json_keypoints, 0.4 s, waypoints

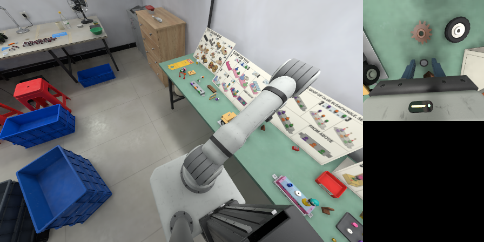R 191 -585 16, 0 0 -100, 3 -100 0, 43. Base. Camera -12 119 757, 51 -24 -83, -42 -91 0
{"arm": {"points": [190.6, -584.4, 136.3, 190.1, -553.6, 16.1, 191.8, -616.2, 16.4]}, "base": [0.0, 0.0, 0.000]}

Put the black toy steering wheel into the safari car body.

{"arm": {"points": [190.9, -584.0, 136.6, 190.9, -573.5, 16.5, 191.5, -596.1, 16.7]}}
